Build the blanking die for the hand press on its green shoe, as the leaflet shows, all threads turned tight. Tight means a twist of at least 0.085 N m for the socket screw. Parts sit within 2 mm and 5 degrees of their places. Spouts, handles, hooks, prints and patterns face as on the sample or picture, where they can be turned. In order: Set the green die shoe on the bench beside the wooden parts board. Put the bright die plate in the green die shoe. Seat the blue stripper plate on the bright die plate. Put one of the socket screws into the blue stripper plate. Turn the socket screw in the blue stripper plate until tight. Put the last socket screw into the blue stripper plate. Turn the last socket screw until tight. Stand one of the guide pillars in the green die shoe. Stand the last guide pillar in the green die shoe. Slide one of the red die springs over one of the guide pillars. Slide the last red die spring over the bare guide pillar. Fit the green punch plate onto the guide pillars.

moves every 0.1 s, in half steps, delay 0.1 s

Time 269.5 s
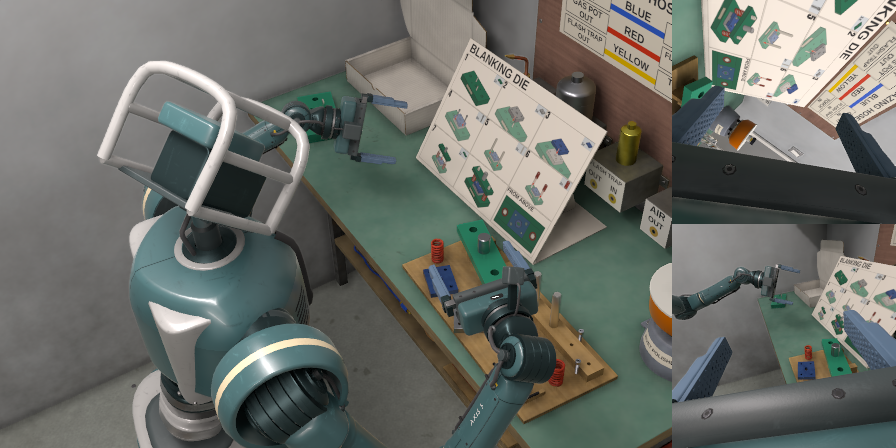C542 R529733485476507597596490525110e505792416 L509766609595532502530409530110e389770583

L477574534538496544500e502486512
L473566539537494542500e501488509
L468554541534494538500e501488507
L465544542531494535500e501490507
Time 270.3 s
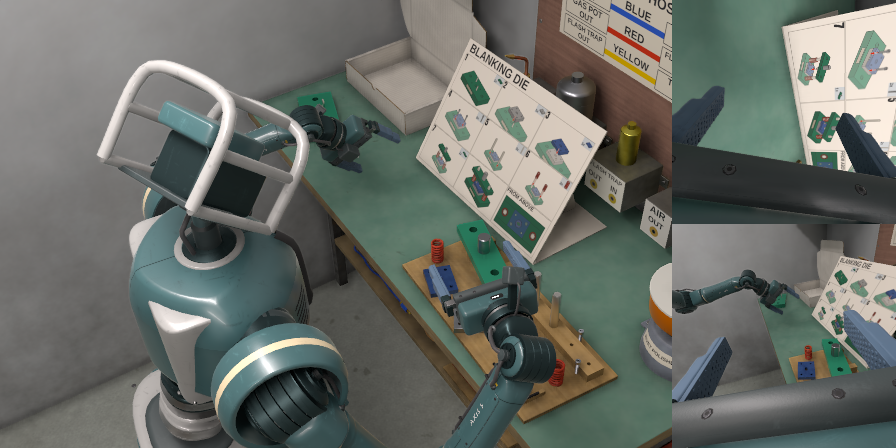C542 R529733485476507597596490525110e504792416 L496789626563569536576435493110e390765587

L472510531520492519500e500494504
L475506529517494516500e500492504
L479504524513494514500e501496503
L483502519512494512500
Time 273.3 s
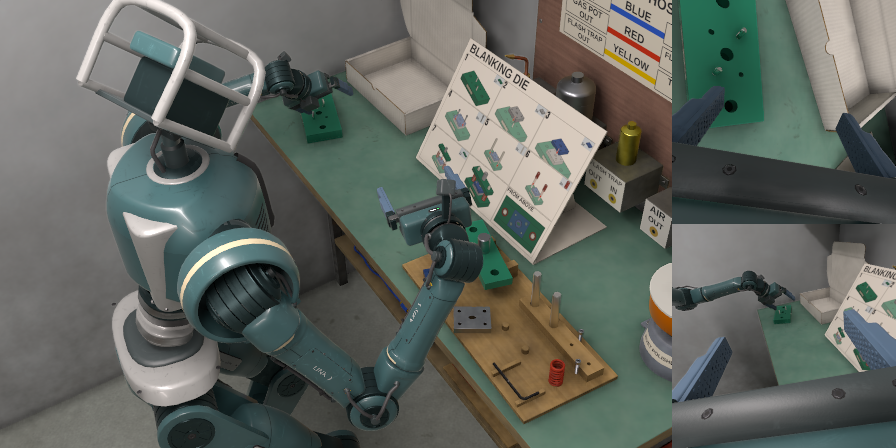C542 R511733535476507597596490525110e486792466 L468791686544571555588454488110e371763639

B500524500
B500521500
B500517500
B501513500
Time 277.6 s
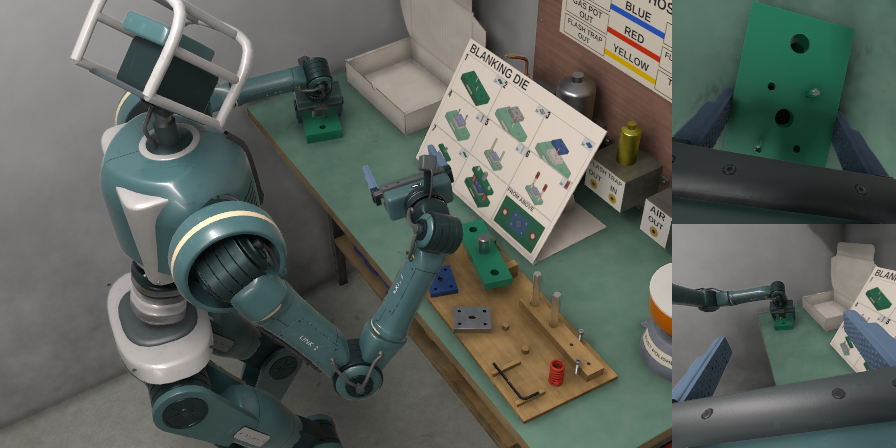C542 R506733549476507597596490525110e481792480 L459815702491588547599501517090e392767656

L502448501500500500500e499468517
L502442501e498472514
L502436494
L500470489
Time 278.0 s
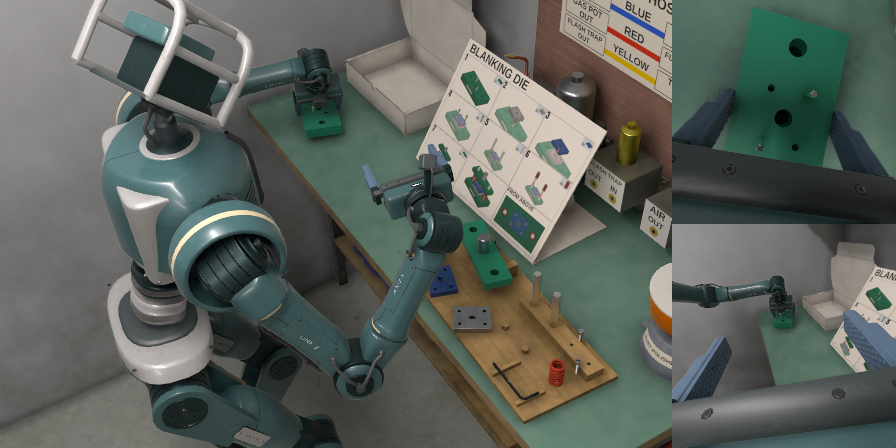C542 R506733549476507597596490525110e481792480 L459807703492588547599500517091e391762659

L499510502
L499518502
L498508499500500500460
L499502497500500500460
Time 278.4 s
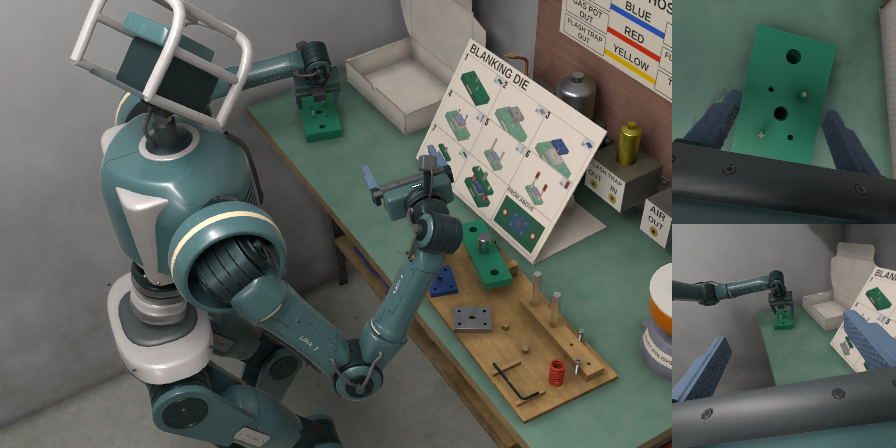C542 R506733549476507597596490525110e481792480 L459804703491588547599501517080e391761659

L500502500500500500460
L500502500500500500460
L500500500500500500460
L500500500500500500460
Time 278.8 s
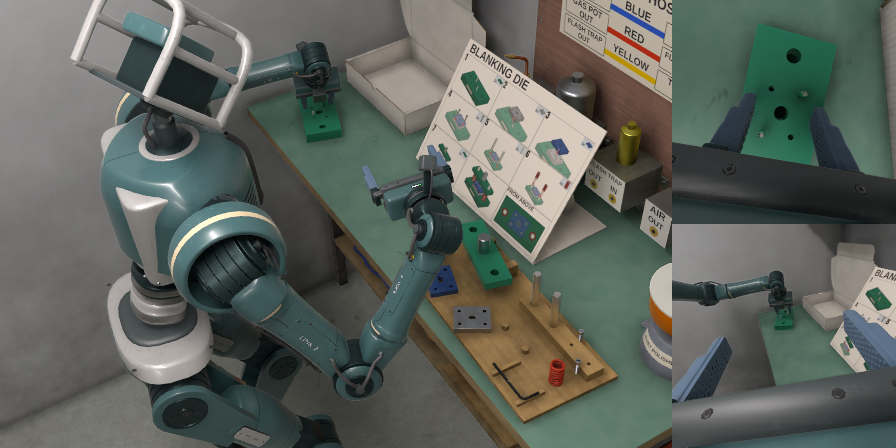C542 R506733549476507597596490525110e481792480 L459805703491588547599501517049e391761659

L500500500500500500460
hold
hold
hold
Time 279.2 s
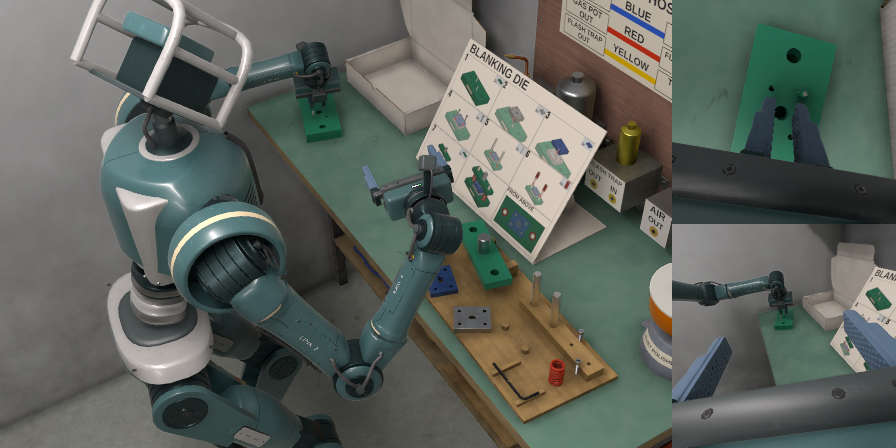C542 R506733549476507597596490525110e481792480 L459804703491588547599501517013e391761659

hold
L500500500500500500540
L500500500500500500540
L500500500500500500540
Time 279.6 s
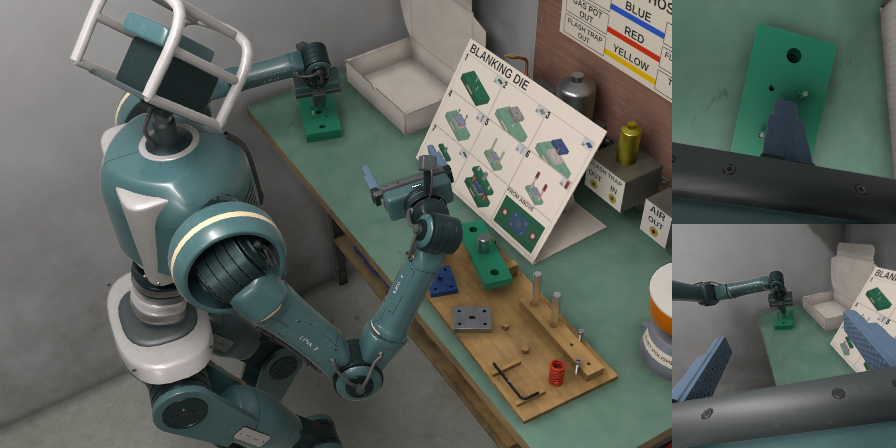C542 R506733549476507597596490525110e481792480 L459805703491588547599501517000e391761659

L500500500500500500540
L500498500500500500540
L500498500500500500540
L500500500500500500540
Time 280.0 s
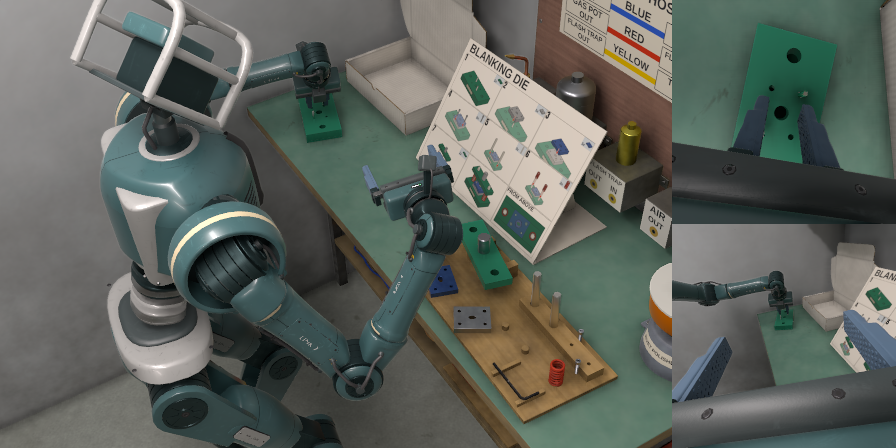C542 R506733549476507597596490525110e481792480 L459804703491588547599501517035e391761659

L500500500500500500540
L500500500500500500540
L500500500500500500540
L500500500500500500539
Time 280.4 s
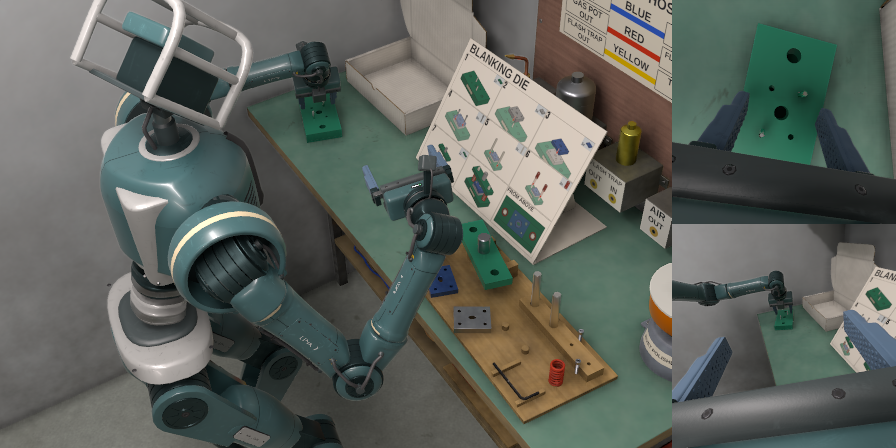C542 R506733549476507597596490525110e481792480 L459804703491588547599501517071e391761659

hold
hold
hold
hold
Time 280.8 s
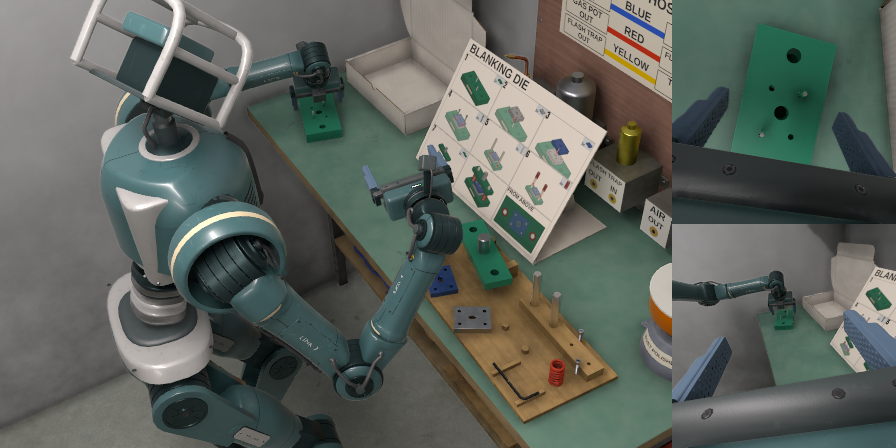C542 R506733549476507597596490525110e481792480 L459804703491588547599501517107e391761659

hold
L500504500
L500518500496500500500
L500532500494502500500
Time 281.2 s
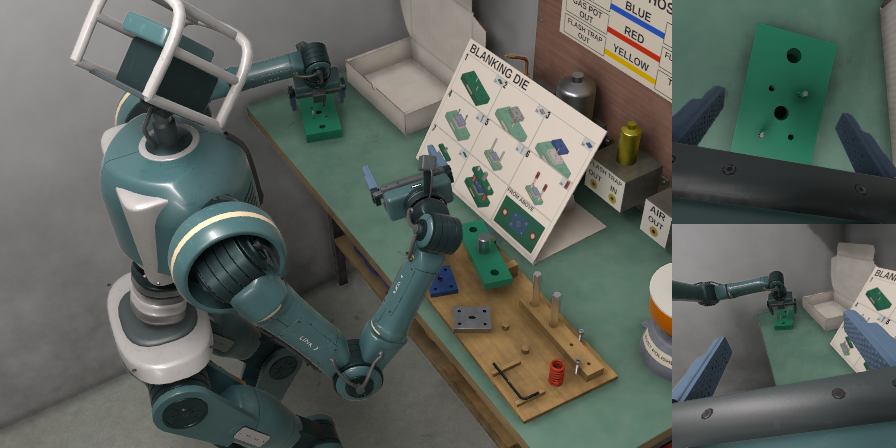C542 R506733549476507597596490525110e481792480 L459805703491588546599501517110e391761659

L502536501494502500500
L500534500494500500500
L502528501494502498500
L500522500494502498500
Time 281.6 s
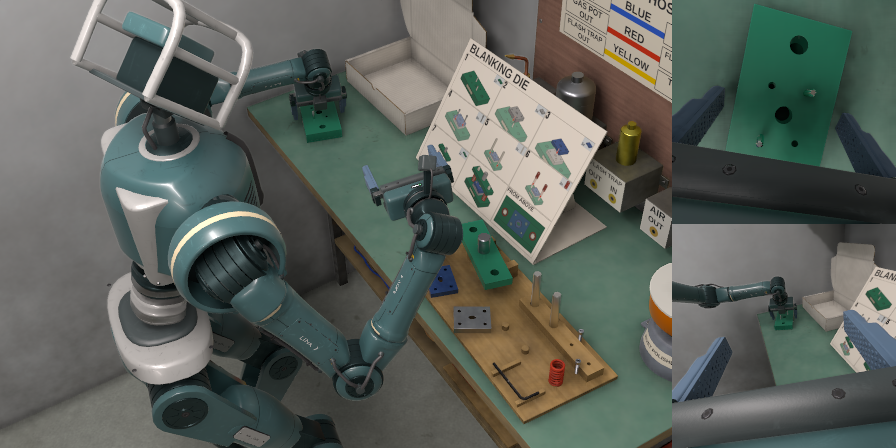C542 R506733549476507597596490525110e481792480 L459813703492590542599501516110e392763658

L501512498
hold
L500500500
hold
L499500502500500500460
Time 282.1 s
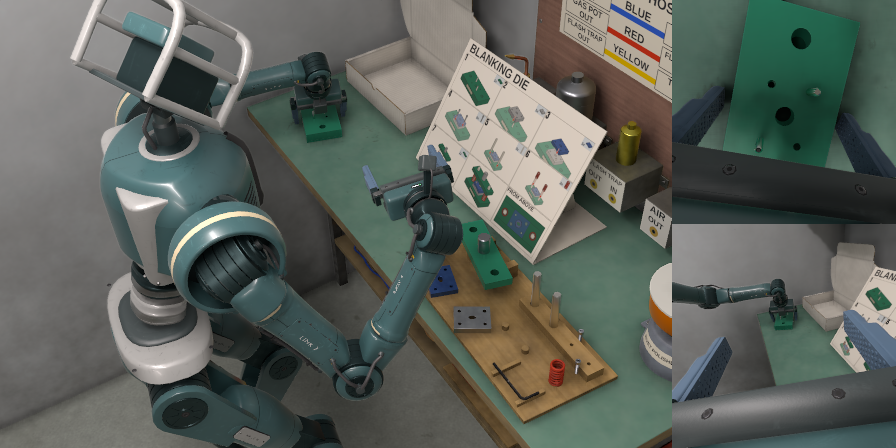C542 R506733549476507597596490525110e481792480 L459815702493591540599501515110e392764658

L500500500500500500460
L500498500500500500460
L500498500500500500460
L500500500500500500460
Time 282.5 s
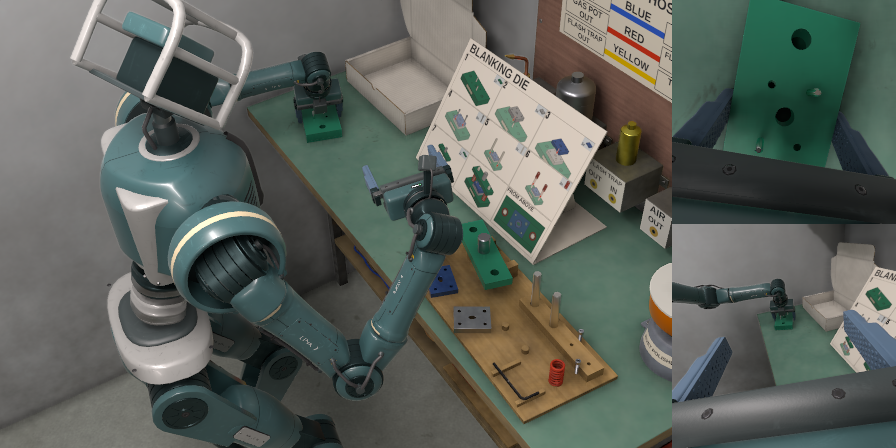C542 R506733549476507597596490525110e481792480 L459815703493591540599501515090e392764658

L500500500500500500490
L500498500500500500490
L500494500500500500490
L500488500
L500482500
L500476500
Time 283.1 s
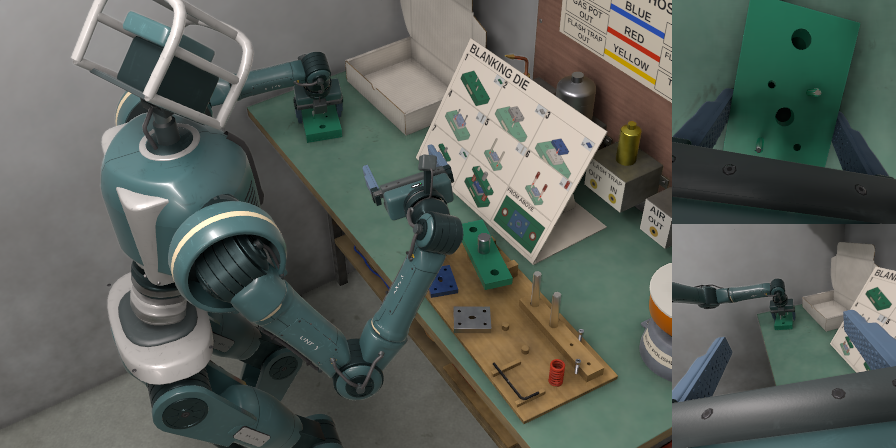C542 R506733549476507597596490525110e481792480 L459815703493591540599501515090e392764658

L500472500
L502468501
hold
hold
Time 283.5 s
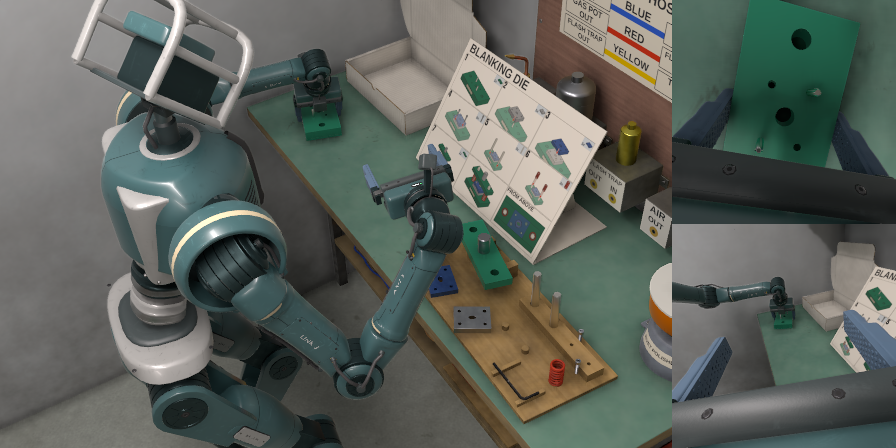C542 R506733549476508597596490525110e481792480 L459814703493592539599502515090e392763658

L500466494
L500466494504500500500
hold
hold
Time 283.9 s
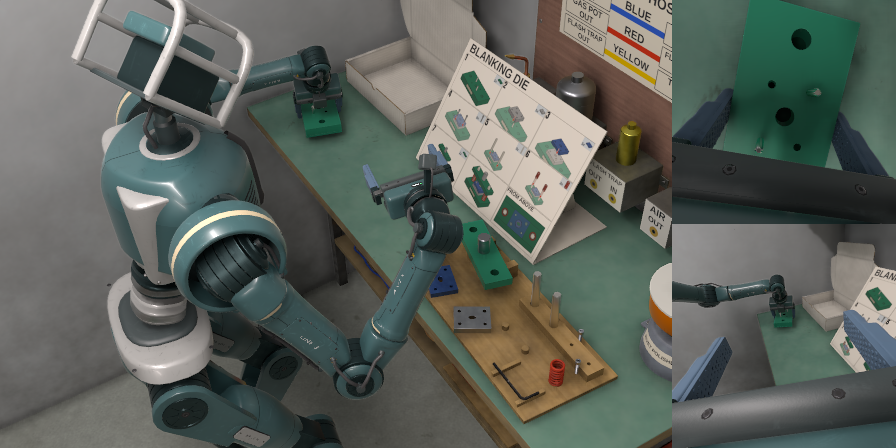C542 R506733549476508597596490525110e481792480 L459811703493591540599501515090e391762659

hold
hold
L500480496
L500478496
L500478496
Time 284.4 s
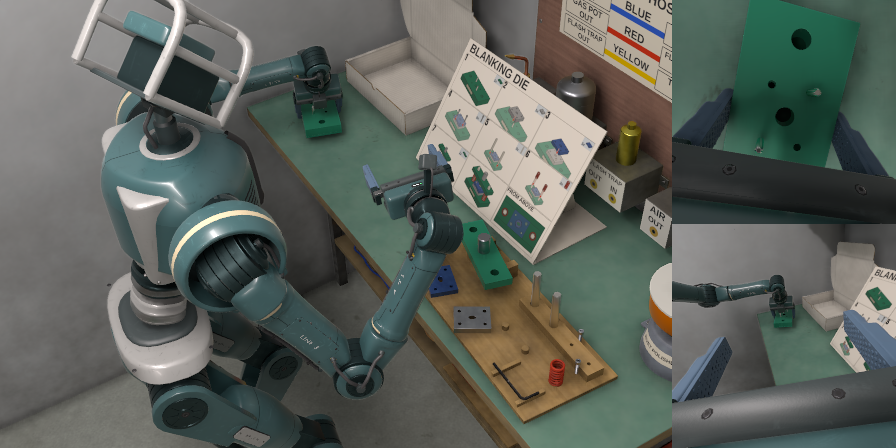C542 R506733549476508597596490525110e481792480 L459811703493591540599501515090e391762659

hold
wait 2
B500499500
B500496500
B501492500
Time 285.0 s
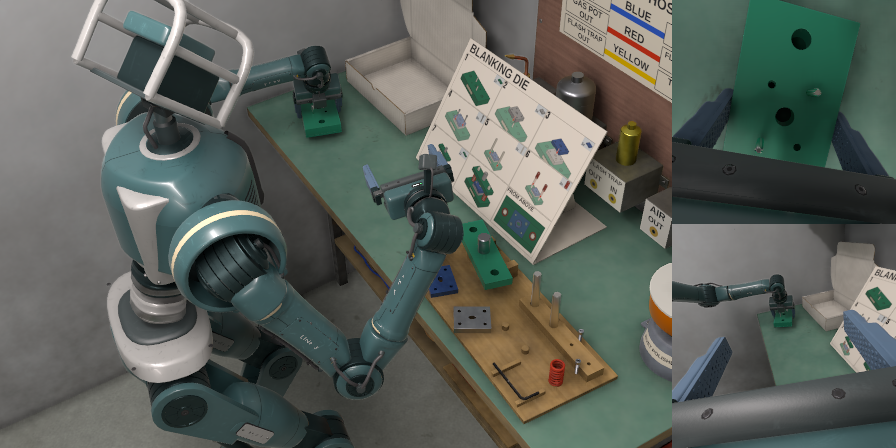C542 R506733549476508597596490525110e481792480 L459811702493591540599501515090e391762659

B501489500
B502486500
B502483500
B502481500
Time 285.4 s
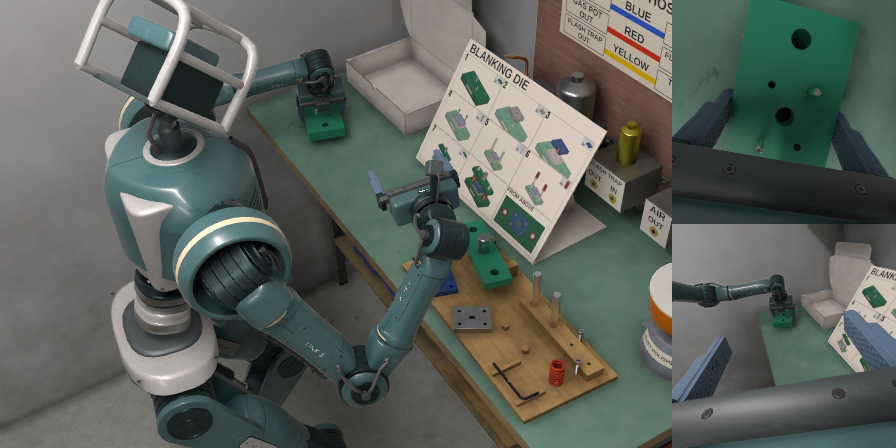C542 R508733544476508597596490525110e483792476 L462811698493591540599501515090e394762654

B502478501
B503475501
B503473500
B503471500
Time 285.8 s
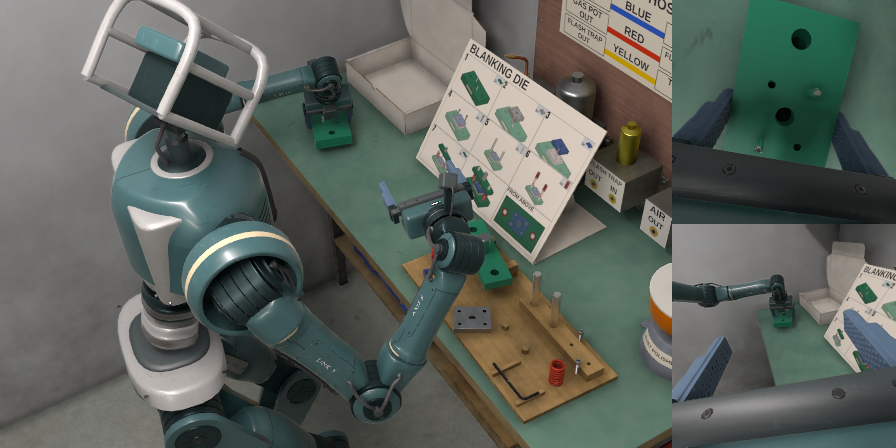C542 R513733535475508597596490525110e488792467 L467811689493591540599501516090e398762646

B503468500
B504467501
B504466501
B504464500
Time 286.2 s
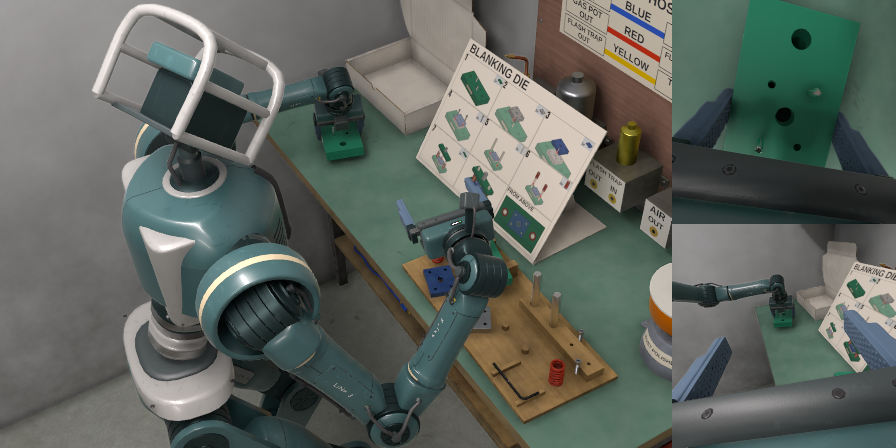C542 R520733523475508597596490525110e494792455 L473811676493591540599501516090e405762634

B504463500
B504462501
B504462501
B504462500
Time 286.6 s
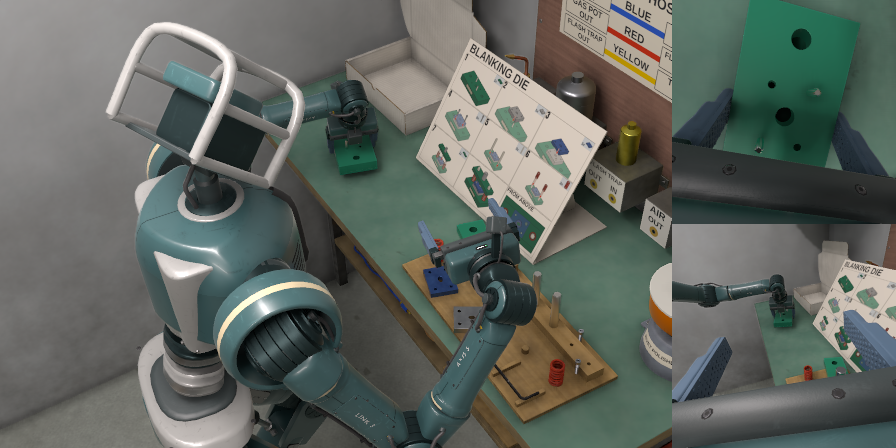C542 R528733508475508597596490526110e503792441 L481811662492591540599501516090e412762619

B504461500
B504462501
B504463501
B504463500
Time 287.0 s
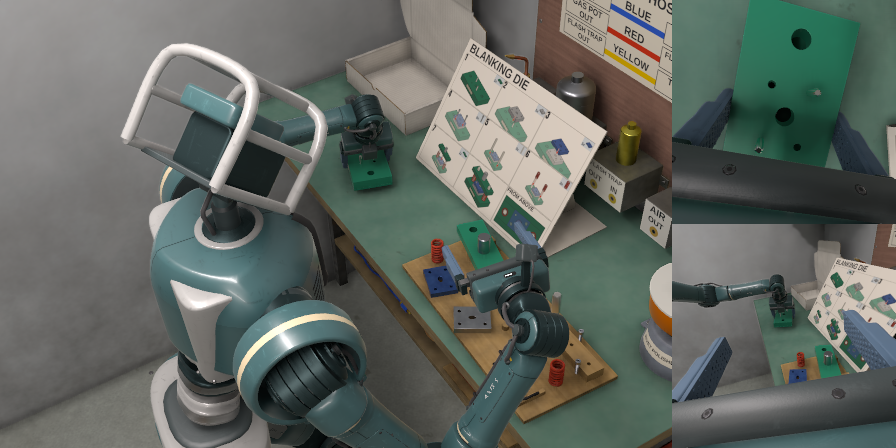C542 R536733493475508597596490526110e511792426 L489811647492591540599501516090e420762604

B504464500
B504465500
B504467501
B503469501
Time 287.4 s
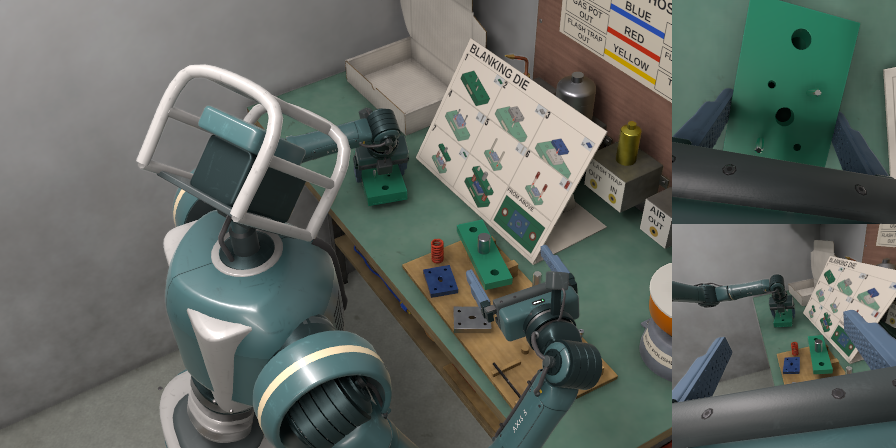C542 R544733480475508597596490526110e519792412 L497811633492591540599501516090e428762590

B503471500
B503473500
B503475500
B502478500
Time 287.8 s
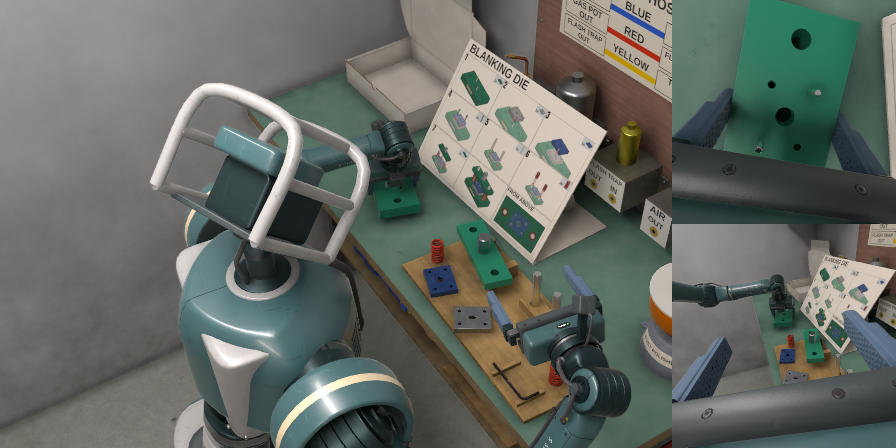C542 R550733469475508596596490526110e525792400 L503811622492591540599501516090e434762578

B502481500
B502484501
B501486501
B501489500
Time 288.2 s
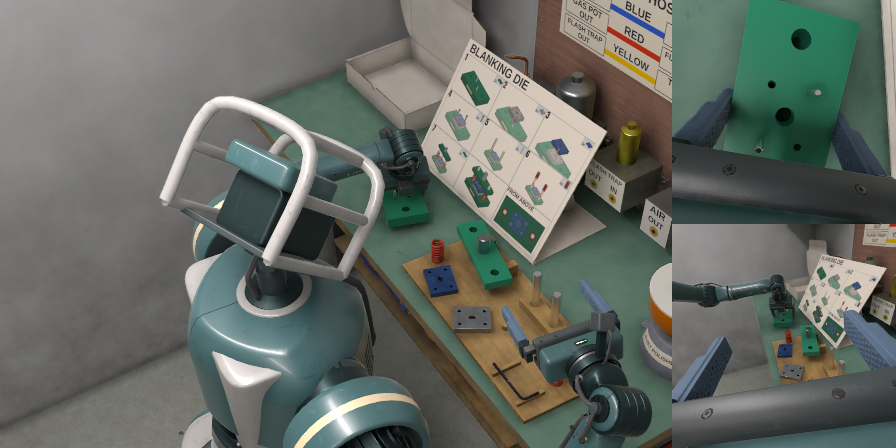C542 R554733462475508596596490526110e529792392 L506811615492591540599501516090e438762571

B501493500
B501496500
hold
hold
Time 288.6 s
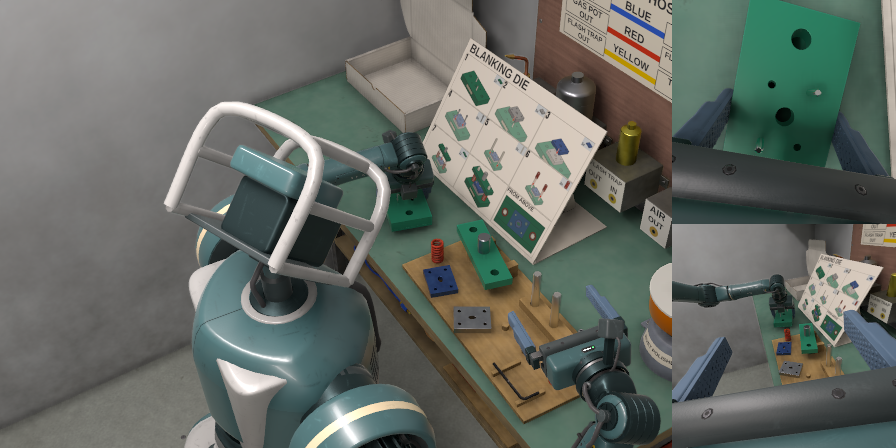C542 R556733459475508596596490526110e531792389 L508811612492591540599501516090e440762567

hold
L500490496
L500498494
L500500494
L500494496
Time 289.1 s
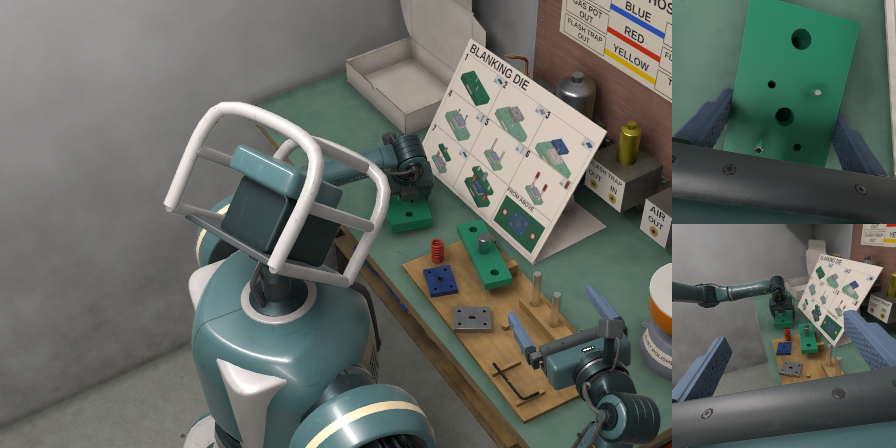C542 R556733459475508596596490526110e531792389 L508813612492591540599501516090e440763567

L500490496
L500488496
L502486496
L501502498500500500520
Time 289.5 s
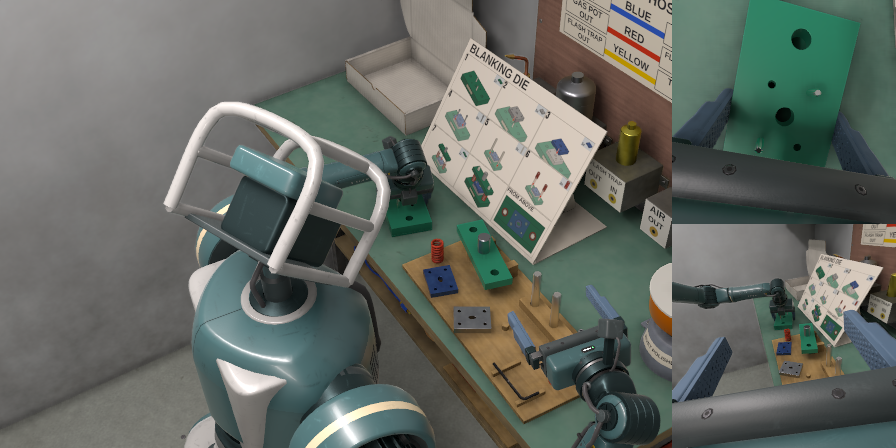C542 R556733459475508596596490526110e531792389 L508815612492591540599501516090e440764567

hold
hold
hold
L497506497
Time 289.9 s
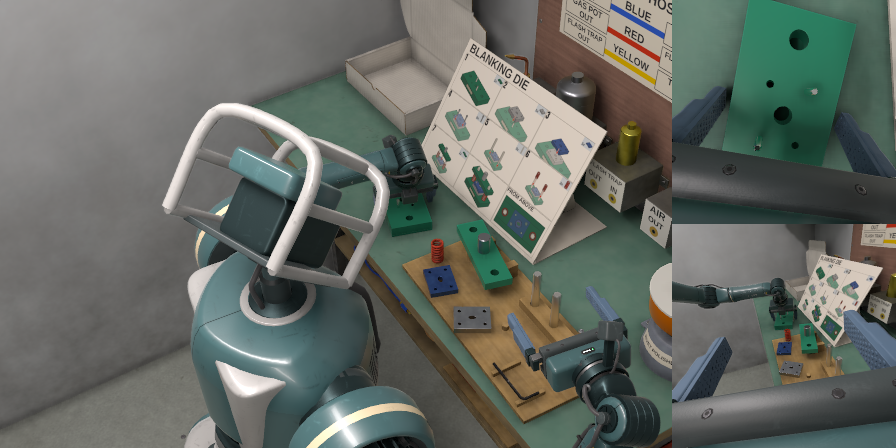C542 R555733458475507596596490526110e531792389 L508814612493591540599500516110e440764567

hold
hold
hold
hold
hold
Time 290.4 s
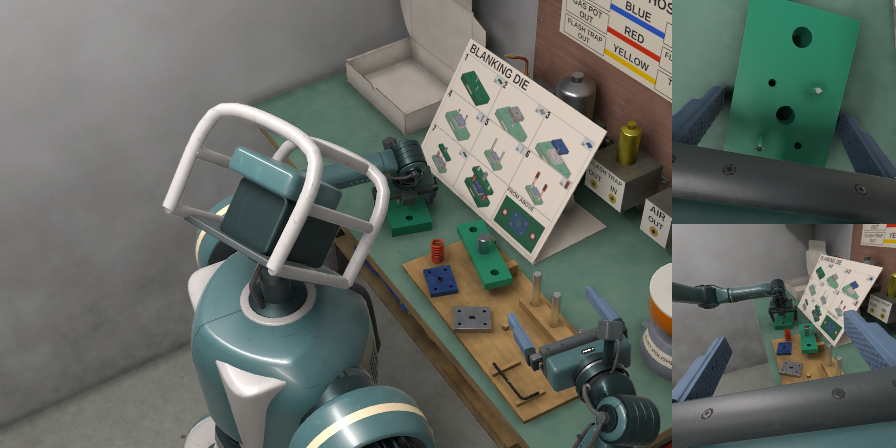C542 R555733459475507596596490526110e531792389 L508815612493591540599501516110e440764567

hold
L500502500
L500504500
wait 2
R523500477500510500500 L500478500
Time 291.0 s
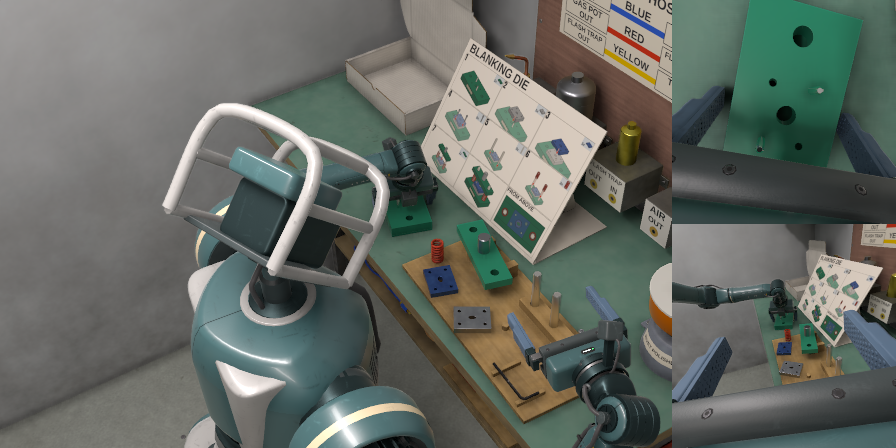C542 R555733458475507596596490526110e531792389 L508816612493591540599501516110e440764567

R544500453500520500500 L501454498500502500467
R548500442500522500500 L504438491497512501500
R542498446500520500500 L508440482492524503500
R525500467500512500500 L512450466490532502500
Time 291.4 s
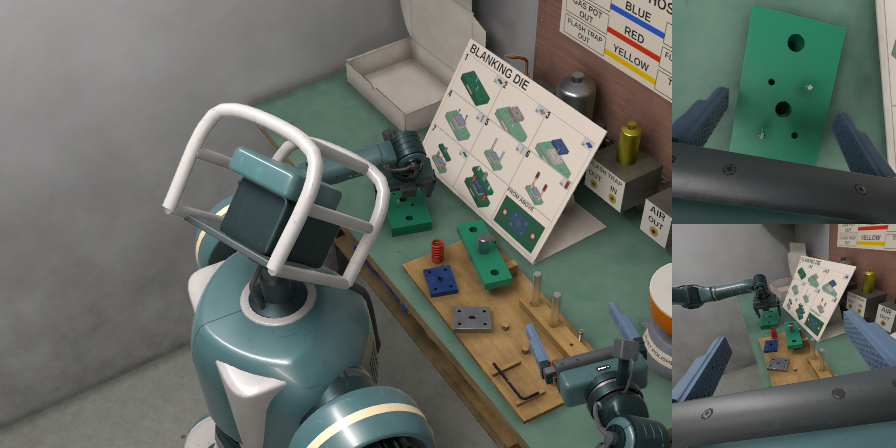C542 R563733450486507599598490515110e530792384 L508807611494592540599501512097e439761568

L516462451490534502500
R500500500500502500500 L520476441491534501500
L522482438491536501500
L521488435493536501500
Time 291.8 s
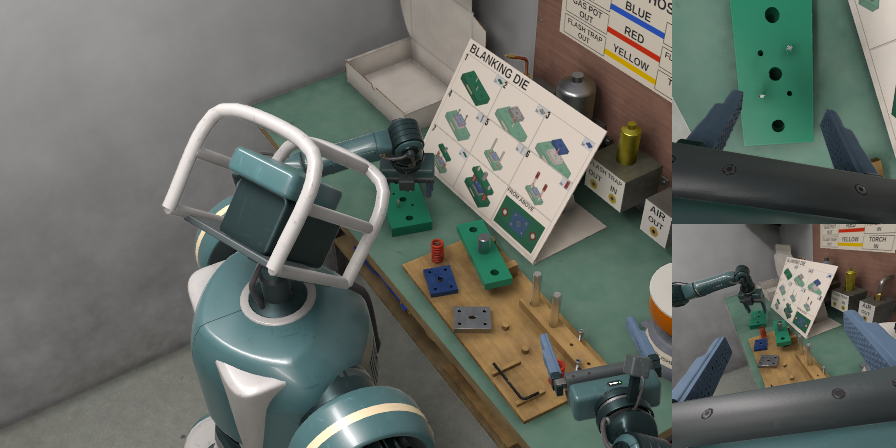C542 R566733446492507599599490509110e530792381 L512799601502594534599503487077e437757570

L521492435494536500500
L521496435494536498500
L523496436494536498500
L523498436494534498500
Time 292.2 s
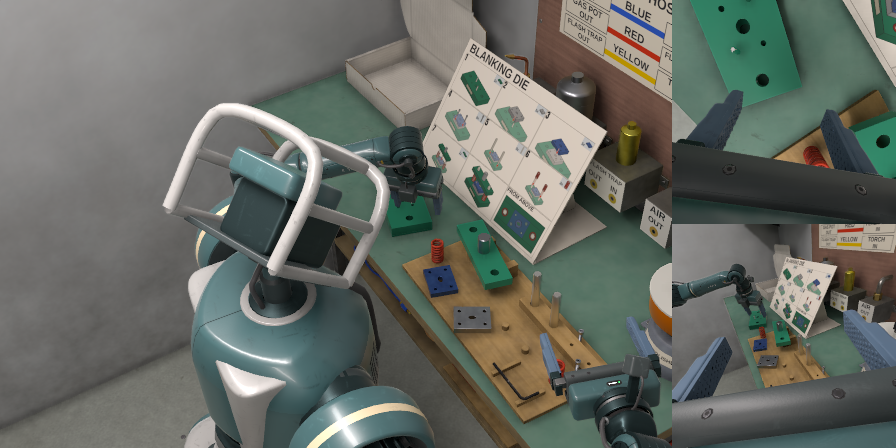C542 R566733446492507599599490509110e530792381 L516797586511596527592501460077e436757570

L523498436496534498500
L522498433497536497500
L523496436498536495500
L521496435498536495500
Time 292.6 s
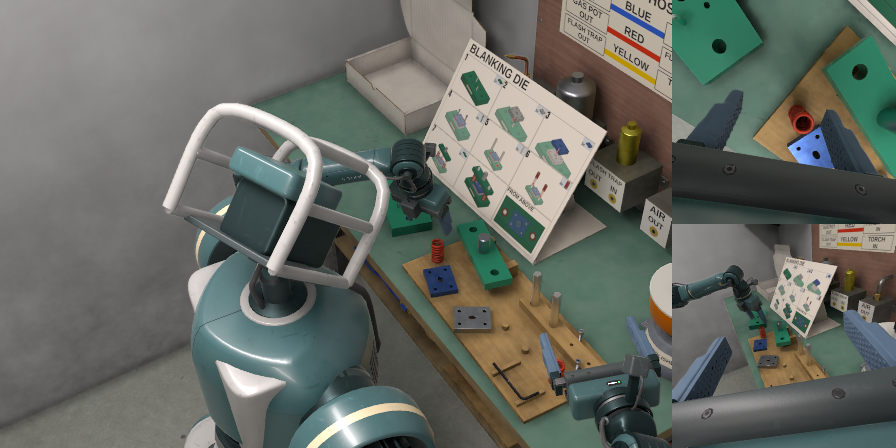C542 R566733446492507599599490509110e530792381 L521796572519596521577498437077e438758569

L521496435500536496500
L523498436500536494500
L523498434500536494500
L523496436501536492500
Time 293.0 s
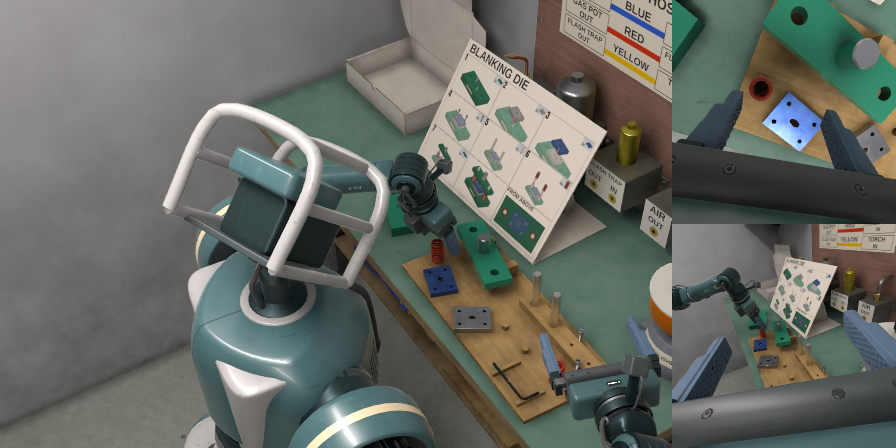C542 R566733446492507599599490509110e530792381 L526795557528595514557495418077e440761568

L523496436501534492500
L521498435503534493500
L522498433504534491500
L523502436505534489500
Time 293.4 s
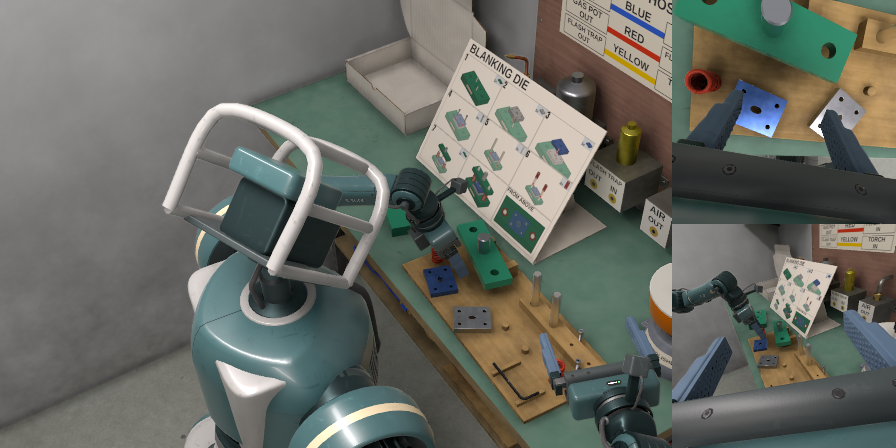C542 R566733446492507599599490509110e530792381 L530795543536593507532495406077e444764567

L522508438506534490500
L521514439506532490500
L518520447506530490500
L513524460504526491500
